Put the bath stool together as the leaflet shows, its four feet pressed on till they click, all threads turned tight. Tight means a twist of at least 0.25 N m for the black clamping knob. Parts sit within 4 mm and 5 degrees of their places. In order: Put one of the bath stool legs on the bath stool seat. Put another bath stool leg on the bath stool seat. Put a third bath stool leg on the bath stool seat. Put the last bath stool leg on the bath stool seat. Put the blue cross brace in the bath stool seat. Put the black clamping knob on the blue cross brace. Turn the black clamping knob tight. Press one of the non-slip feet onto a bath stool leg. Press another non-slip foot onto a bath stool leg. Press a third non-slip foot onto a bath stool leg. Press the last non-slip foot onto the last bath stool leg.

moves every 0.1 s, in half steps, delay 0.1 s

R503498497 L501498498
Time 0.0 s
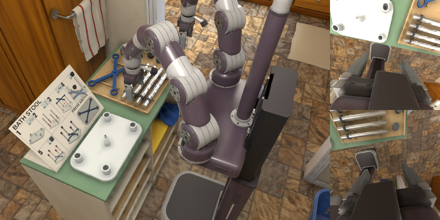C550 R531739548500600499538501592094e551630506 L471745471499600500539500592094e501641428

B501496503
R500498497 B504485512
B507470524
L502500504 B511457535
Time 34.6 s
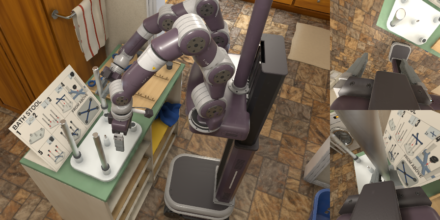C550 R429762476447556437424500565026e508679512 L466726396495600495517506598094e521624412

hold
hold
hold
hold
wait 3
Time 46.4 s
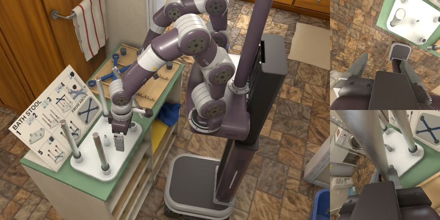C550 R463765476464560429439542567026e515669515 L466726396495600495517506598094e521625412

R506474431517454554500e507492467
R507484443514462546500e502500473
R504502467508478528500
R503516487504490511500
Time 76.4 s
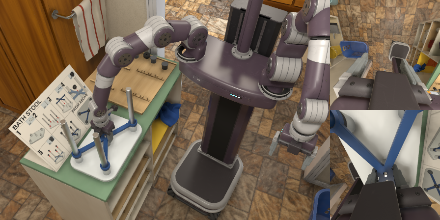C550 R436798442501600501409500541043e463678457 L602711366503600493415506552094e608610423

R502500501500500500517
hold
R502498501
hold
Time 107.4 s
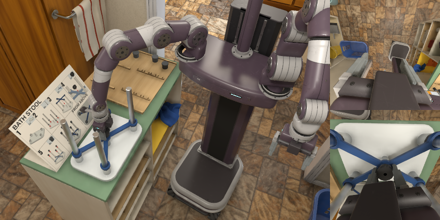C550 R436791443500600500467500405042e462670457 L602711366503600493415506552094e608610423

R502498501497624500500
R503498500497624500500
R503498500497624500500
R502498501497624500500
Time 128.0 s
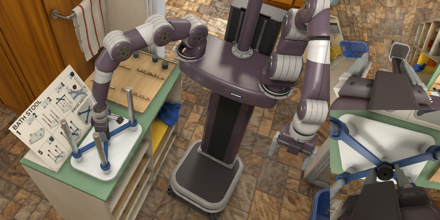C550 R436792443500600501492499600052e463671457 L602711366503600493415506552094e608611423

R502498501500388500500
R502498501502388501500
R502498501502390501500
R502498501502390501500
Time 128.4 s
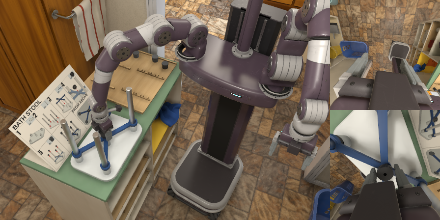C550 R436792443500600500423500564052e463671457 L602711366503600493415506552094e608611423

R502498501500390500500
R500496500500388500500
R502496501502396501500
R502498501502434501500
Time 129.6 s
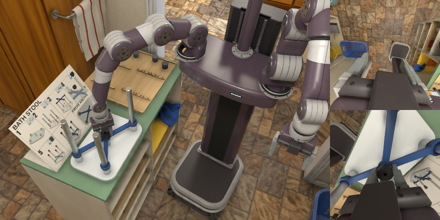C550 R436792443500600500408500461043e463671457 L602711366503600493415506552094e608611423

R502498501499550502493
R502498501499598502504
R502498501499622502500
R502498501497624500500
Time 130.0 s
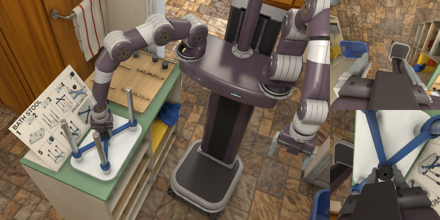C550 R436792443500600500400500504043e463671457 L602711366503600493415506552094e608611423

R502498501497624500500
R502498501499622502500
R502498501498622499500
R502498501498624499500
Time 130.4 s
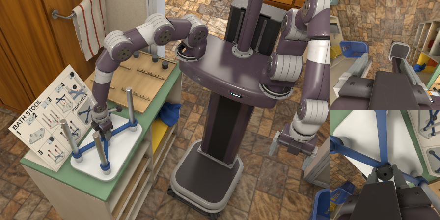C550 R436792443500600501440499580043e463671457 L602711366503600493415506552094e608611423

R502498501497622500500
R502498501497624500500
R502498501497624500500
R502498501497618500500
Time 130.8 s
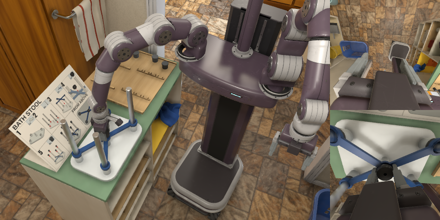C550 R436792443500600501524499597043e463672457 L602711365503600493415506552094e608611423

R502498501497600500500
R502498501497576500500
R502498501499566502500
R502496501499558502500
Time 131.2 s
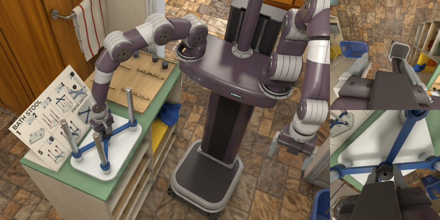C550 R436792443501600501579499562044e463672457 L602711366503600493415506552094e608611423

R502496501499538502500
hold
hold
R502498501500502500504
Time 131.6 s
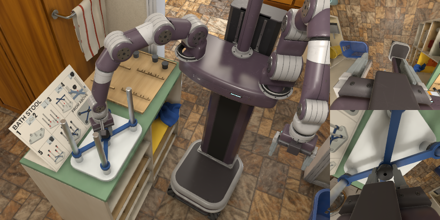C550 R436792443501600500590499544042e463672458 L602711365503600493415506552094e608611423

hold
hold
R502498501500526500500
R502498501500544500500
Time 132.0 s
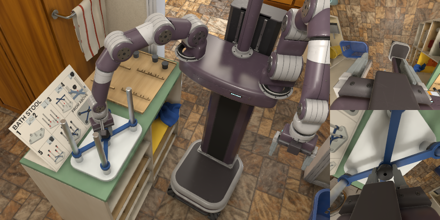C550 R436792443501600500591499542042e463672457 L602711366503600493415506552094e608611423

R502498501500536500500
hold
hold
hold
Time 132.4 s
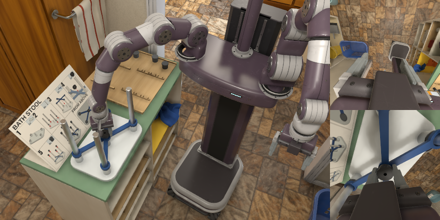C550 R436792443501600501597499525042e463672457 L602711366503600493415506552094e608611423

R502498501500502500514
R502498501500500500500
hold
hold
R502498501500500500500
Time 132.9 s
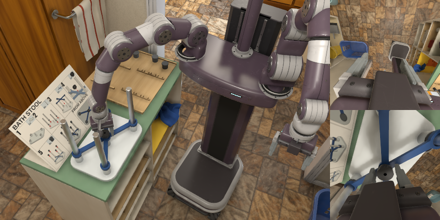C550 R436792443501600501597499525056e463672457 L602711366503600493415506552094e608611423

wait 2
R502482501
R503462505
R507432522503500497500
R516410543507500495500
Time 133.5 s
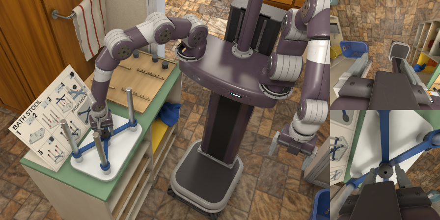C550 R436788443501600501597499525056e463669458 L602711366503600493415506552094e608611423

R523396562508500494500
R532396577509500492500
R540404589511502491500
R549414597512506492500
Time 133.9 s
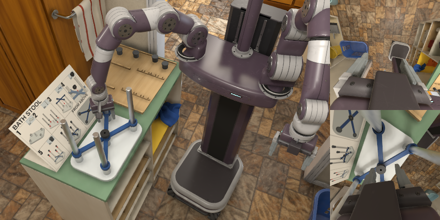C550 R440769454504600505597495525056e467649465 L602711366503600493415506552094e608611423

R562430603511512493500
R571448608512518495509
R575470612513526498500
R577490613511532499507
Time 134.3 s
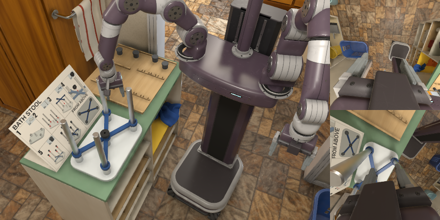C550 R451754474508599511598490517065e474633477 L602711366503600493415506552094e608611423

R577508616511538499500
R573520618513542500500
R567532618513548500500e493522576 Le500502500
R562540619513552500500e499534584 Le501496498
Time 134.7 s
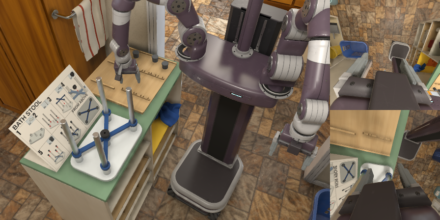C550 R466755498511598515599490491072e477631490 L602711366503600493415506552094e608611423

R556546619513554500500e515548587 Le500494497
R552550618513554500500
R552550618513552500500
R552552618513550500500
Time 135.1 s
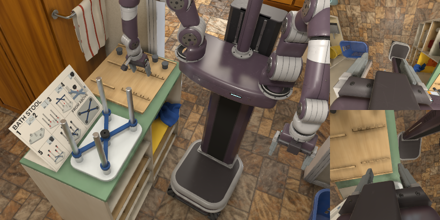C550 R478765521517597517589492454072e478640509 L602711366503600493415506552094e608611423

R552552615513546498500
R552552615513542498500e551568570 Le500498500
R552550615511538496500
R554546615511536496500
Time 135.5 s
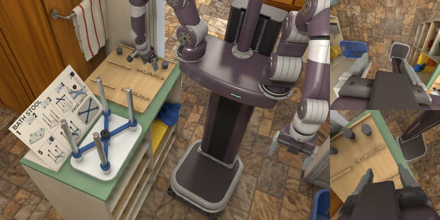C550 R488776545524596516568495427072e486653527 L602711366502600493415506552094e608610423

R557544615511532496500
R557544615510528495500
R554544606508524494500
R549544594508518494500
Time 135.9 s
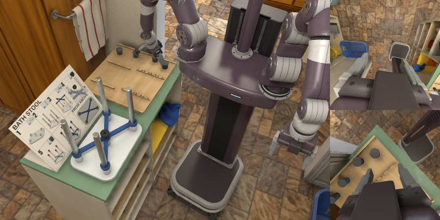C550 R499786568531594514549497413072e494665543 L602711366502600493415506552094e608610422

R532542559505510497500
R513534524504504498500
R502520504
hold
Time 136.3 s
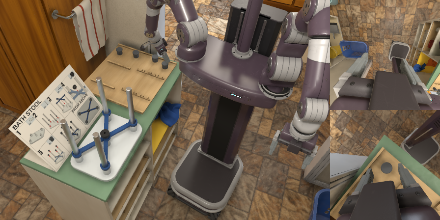C550 R506795581535593513541498409072e498676552 L603711366502600493415506552094e608610422

hold
R501498498502500501500
hold
hold
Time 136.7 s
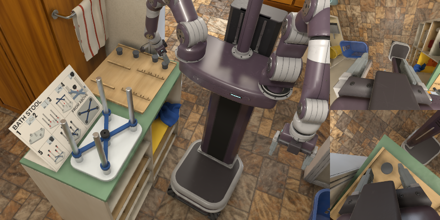C550 R506796581535593514541499409072e498677551 L602711366503600493415506552094e608610423

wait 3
R500498497
hold
R500498497
hold
hold
R505512497500500500484
